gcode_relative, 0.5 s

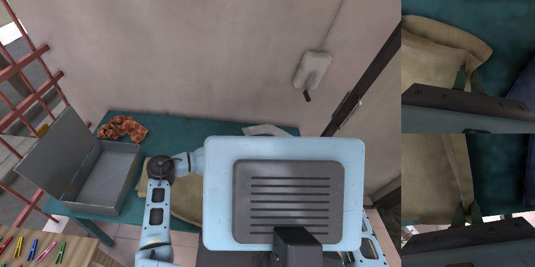R 365 72 735, 0 11 -99, 2 -99 -11, 13. L 540 75 735, 1 10 -99, 1 -99 -10, 14. Base. Camera 71 155 1569, 67 9 -74, 15 -99 2

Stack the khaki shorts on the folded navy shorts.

T1 G91 G1 X0.6 Y3.5 Z0.0 A1.8 B0.1 C0.0 S11.9
T2 G91 G1 X0.0 Y3.5 Z0.8 A2.0 B-0.3 C0.1 S6.5
